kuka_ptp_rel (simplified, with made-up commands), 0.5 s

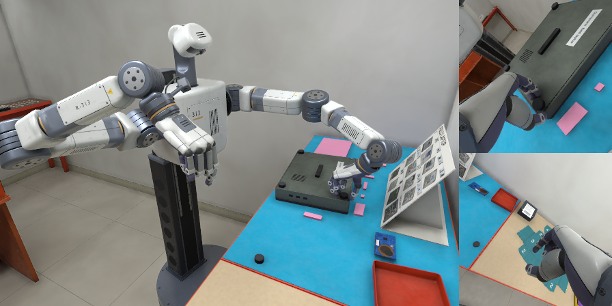R joints 148 77 -117 117 97 -79 29, 461 -340 336, 0 0 -100, 98 18 0, 15, tips 15 25 125, 15 68 125, 6 43 74, -10 41 66, -22 39 60. L joints 90 16 -106 47 116 -112 -155, 584 192 69, 0 0 -100, 100 -10 0, 34, tips 17 -22 124, 24 -72 126, 6 -72 125, -10 -42 57, -22 -41 52. Torso joints 632. Base. Camera 867 -689 628, -61 67 -41, 75 66 -5

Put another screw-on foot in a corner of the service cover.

R: PTP_REL {A1 -0.10, A2 0.13, A3 -0.08, A4 0.03, A5 -0.10, A6 0.12, A7 -0.08}
R: GRIP(15.2)
L: PTP_REL {A1 -0.87, A2 16.51, A3 4.57, A4 15.45, A5 12.98, A6 26.14, A7 49.10}
L: GRIP(36.9)
L: SET_thumb({thumb_x -1.0, thumb_y -0.7, thumb_z 0.0})
L: SET_middle({middle_x 0.1, middle_y 1.4, middle_z 0.2})
L: SET_ring({ring_x 0.2, ring_y 0.1, ring_z 7.6})
L: SET_little({little_x 0.1, little_y 1.4, little_z 3.7})
SET_torso({t1 0.9})
